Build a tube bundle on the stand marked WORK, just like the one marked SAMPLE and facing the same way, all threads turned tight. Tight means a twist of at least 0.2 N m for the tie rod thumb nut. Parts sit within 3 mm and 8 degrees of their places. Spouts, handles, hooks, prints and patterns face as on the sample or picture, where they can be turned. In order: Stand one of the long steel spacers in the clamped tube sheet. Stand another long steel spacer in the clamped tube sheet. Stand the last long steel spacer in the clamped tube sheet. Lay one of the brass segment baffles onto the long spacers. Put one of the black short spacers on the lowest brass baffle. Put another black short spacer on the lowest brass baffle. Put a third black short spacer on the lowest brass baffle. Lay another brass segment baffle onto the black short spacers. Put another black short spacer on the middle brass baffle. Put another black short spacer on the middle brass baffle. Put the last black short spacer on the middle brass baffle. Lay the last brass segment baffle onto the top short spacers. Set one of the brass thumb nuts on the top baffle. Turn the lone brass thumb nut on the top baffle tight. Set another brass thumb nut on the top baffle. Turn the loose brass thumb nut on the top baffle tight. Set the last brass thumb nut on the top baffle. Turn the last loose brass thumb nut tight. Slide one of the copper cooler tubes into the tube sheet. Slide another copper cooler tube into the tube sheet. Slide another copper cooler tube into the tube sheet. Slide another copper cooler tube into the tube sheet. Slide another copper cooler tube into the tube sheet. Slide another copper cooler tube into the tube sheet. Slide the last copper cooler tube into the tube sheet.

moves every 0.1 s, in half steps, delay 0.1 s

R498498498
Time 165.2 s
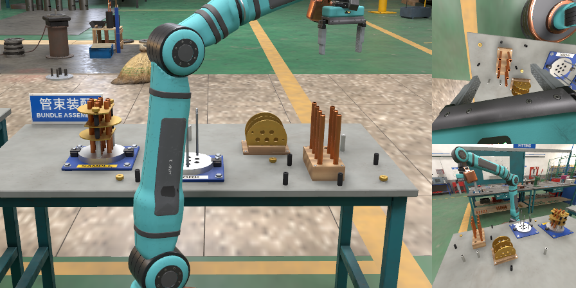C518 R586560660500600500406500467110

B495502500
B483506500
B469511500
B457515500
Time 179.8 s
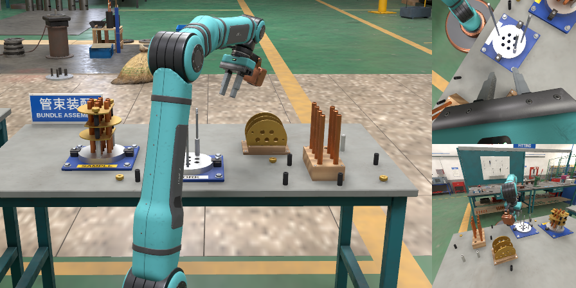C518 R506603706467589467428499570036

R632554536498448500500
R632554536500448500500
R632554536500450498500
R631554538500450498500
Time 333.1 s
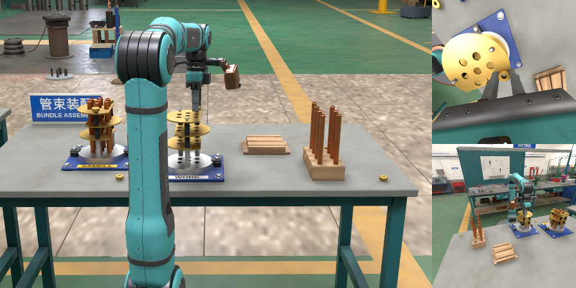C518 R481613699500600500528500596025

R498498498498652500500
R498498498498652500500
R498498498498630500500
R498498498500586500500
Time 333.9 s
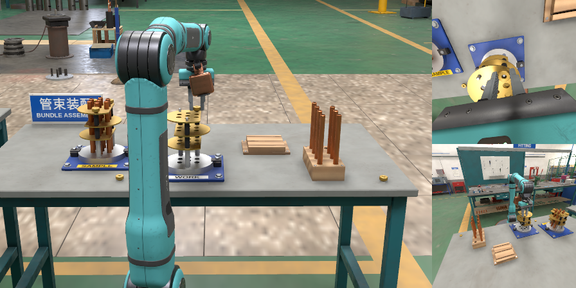C518 R481613699500600500600500508025

hold
R498498498500500500510
R498498498500500500508
hold
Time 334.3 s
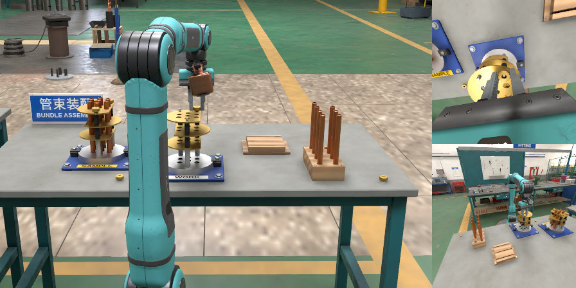C518 R481613699500600500600500507034

hold
R500498498500480500500
R500498498500436500500
R498498498500394500500
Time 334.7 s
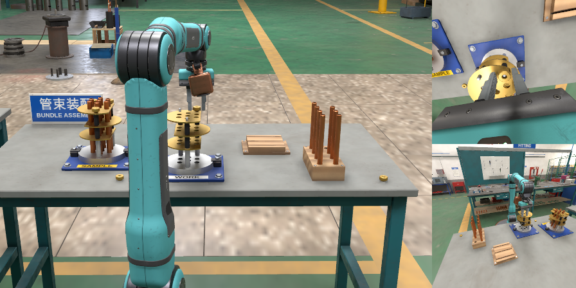C518 R481613699500600500600500509033

R498496498500366500500
R499496496500354500500
R499496496500350500500
R498498498500348500500
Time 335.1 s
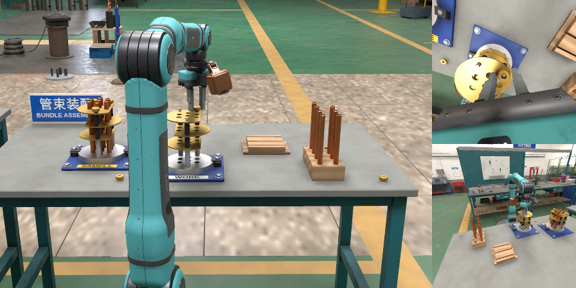C518 R481613699500600500575500567033

R498498498502348500500
R500498498502348500500
R500498498502350500500
R500496498502350500500
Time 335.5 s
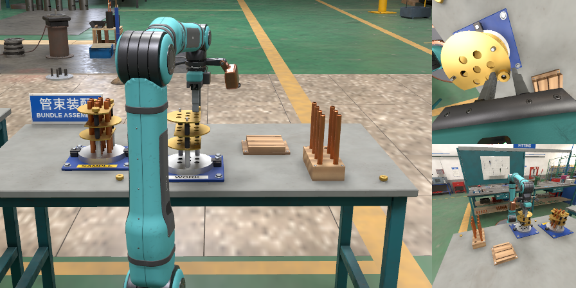C518 R481613699500600500501500600033

R498498498500348500500
R499498496500348500500
R499498496500348500500
R498496498502348500500
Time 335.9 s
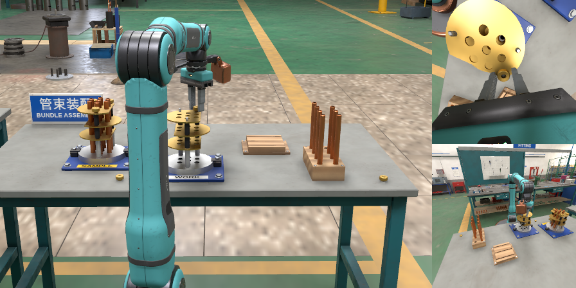C518 R481613699500600499427500568033

R498496498502348500500
R500498498502350500500
R500498498500350500500
R500498498500348500500
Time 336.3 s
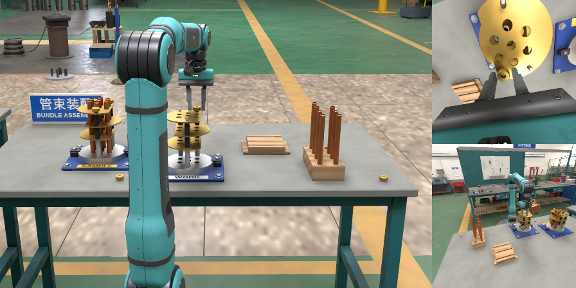C518 R481613699500600500400500502033

R498498498500348500500
R498498498500348502500
R498498498500348502500
R500498498500348500500
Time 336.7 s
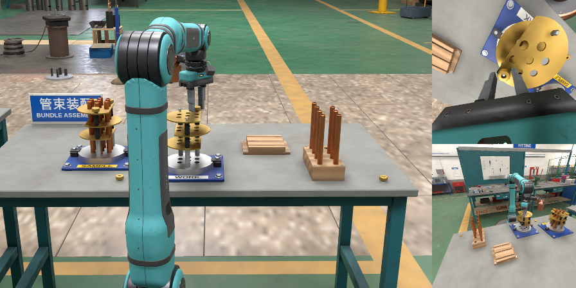C518 R481613699500600500439500421033

R500496498500348500500
R500496498500350500500
R498496498500350500500
R498498498500350500500
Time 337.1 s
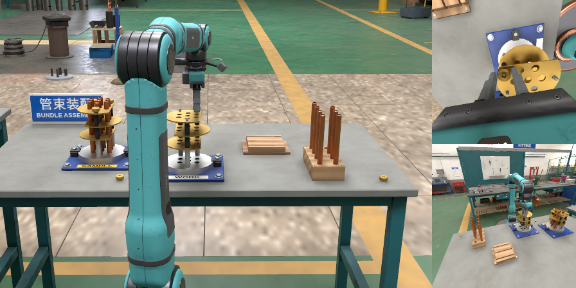C518 R481613699500600500518500402033

R498498498500348500500
R500498498500368500500
R500498498500412500500
hold
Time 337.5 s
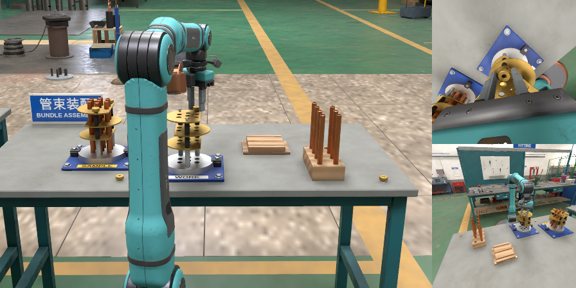C518 R481613699499600500584501445033

hold
R498498498500496498467
hold
hold
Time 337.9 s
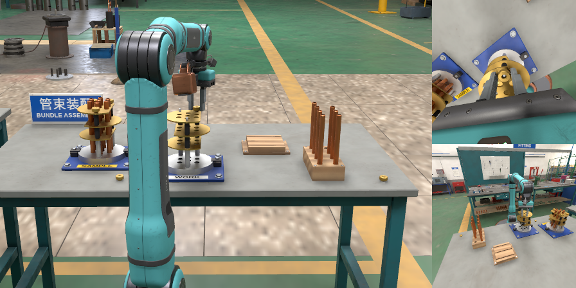C518 R481613699500600500593500463024

hold
R498498498500520500500
R498498498500564500500
R498498498500606500500
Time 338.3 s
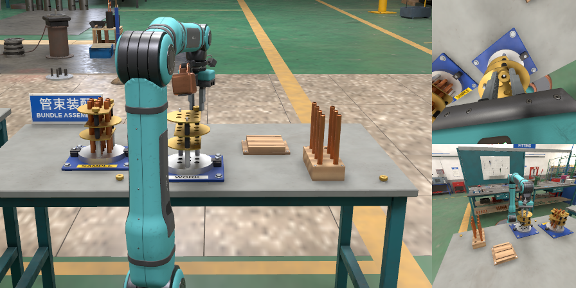C518 R481613699500600500593500462024

R498498498500634500500
R498498498500646500500
R498498498500650500500
R498498498500652500500
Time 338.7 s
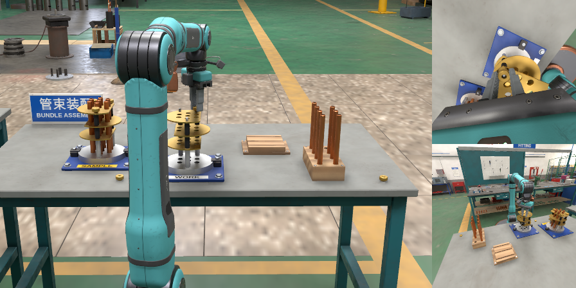C518 R481613699500600500550500414023

R498498498500652500500
R498498498500652500500
R498498498500650500500
R498498498502650500500
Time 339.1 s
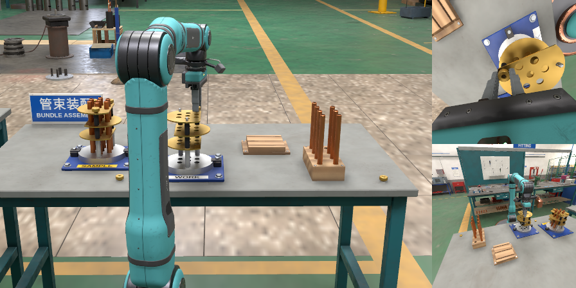C518 R481613699500600500470500405023

R498498498502652500500
R498498498500652500500
R498498498500652500500
R498498500500652500500
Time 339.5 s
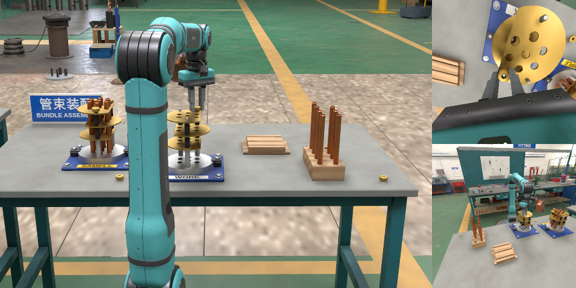C518 R481613699500600500409500458023

R498498500500652500500
R498498500500652500500
R498498498500652498500
R498498498500652498500
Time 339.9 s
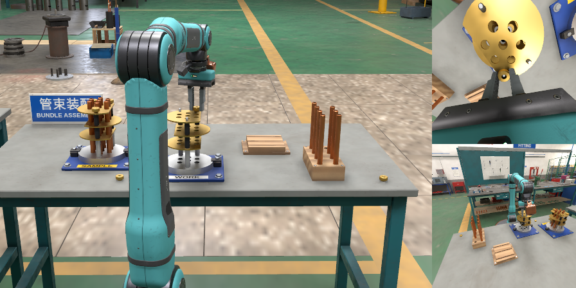C518 R481613699500600500408500539023

R498498498500652498500
R498498498500650500500
R498498498500650500500
R498498498500652500500
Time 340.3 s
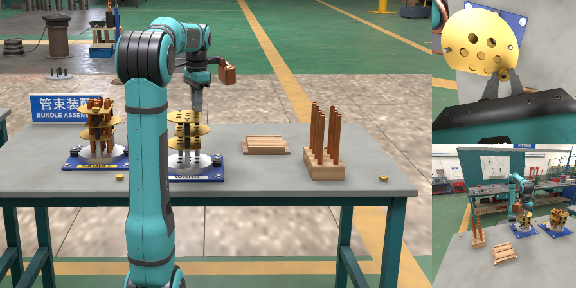C518 R481613699500600500467500594023

R498498498498652500500
R498498498498652500500
R498498498498652500500
R498498498500652500500
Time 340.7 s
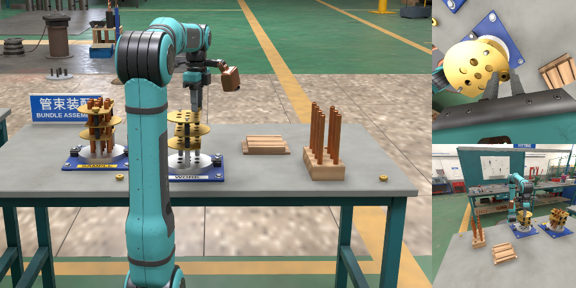C518 R481613699500600500538500592023

R498498498500652500500
R498498498500630500500
R498498498500586500500
R498498498500544500500
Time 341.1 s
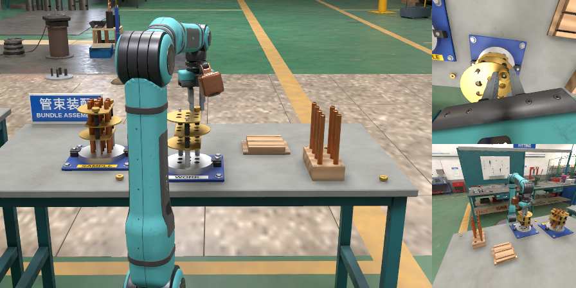C518 R481613699500600500597500526023

hold
hold
hold
hold
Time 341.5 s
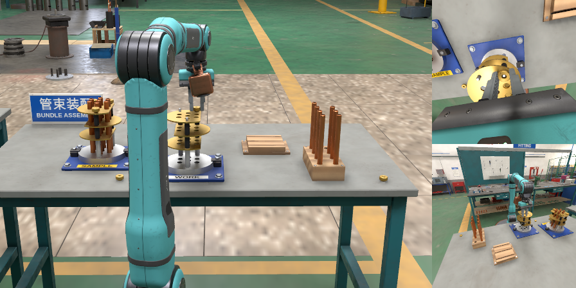C518 R481613699500600500600500507023

R498498498500500500510
hold
hold
hold
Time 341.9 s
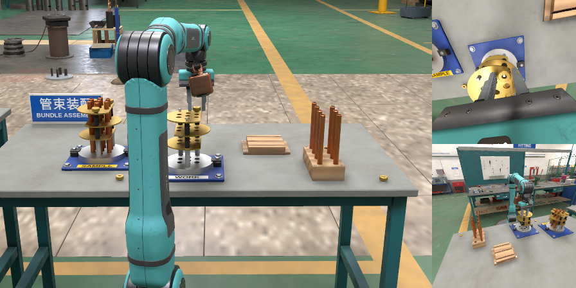C518 R481613699500600500600500507033

R500496498500480500500
R500496498500436500500
R498498498500394500500
R498498498500366500500
R498498498500356500500
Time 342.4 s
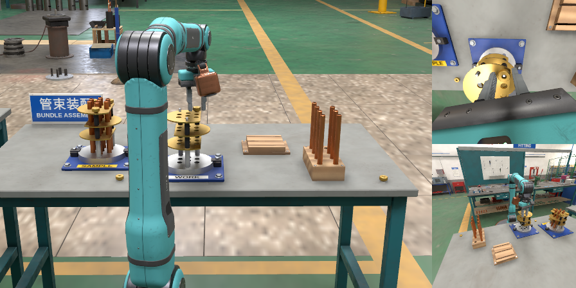C518 R481613699500600500594500533033

R498498498500352500500
R498498498500350500500
R498496498500350500500
R500496498502350500500
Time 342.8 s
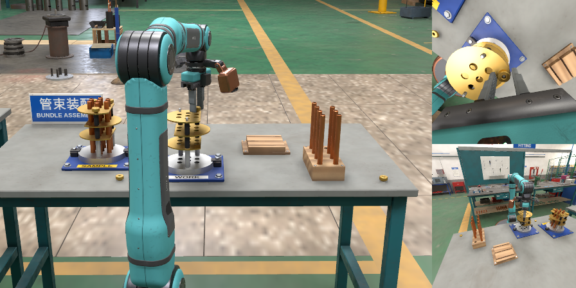C518 R481613699500600500542501591033

R500496498502348500500
R501498496502348500500
R499498496502348500500
R498498498500350500500
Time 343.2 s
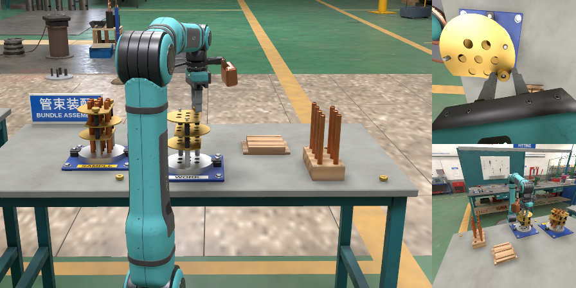C518 R481613699500600500461500592033

R498498498500350500500
R498498498500350500500
R498496498502350500500
R500496498502350500500
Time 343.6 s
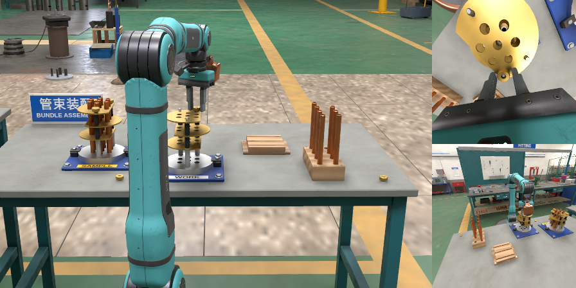C518 R481613699500600499410500544033

R500496498502350500500
R500498498500350500500
R498498498500348500500
R498498498500348500500
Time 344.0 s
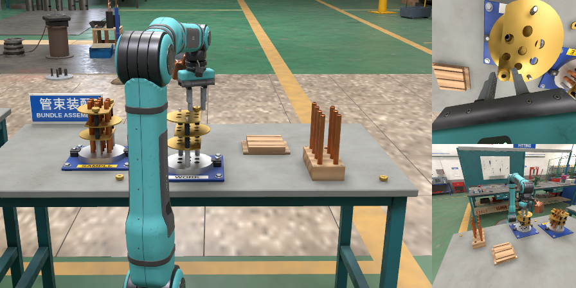C518 R481613699500600500411500454033

R498498498500348500500
R500498498500370500500
R500498498500414500500
hold
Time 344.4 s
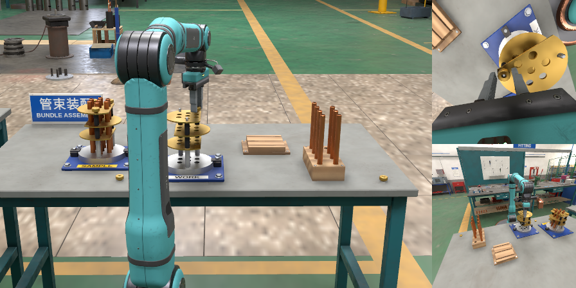C518 R481613699500600501473501404033

hold
R498498498498496500467
hold
hold
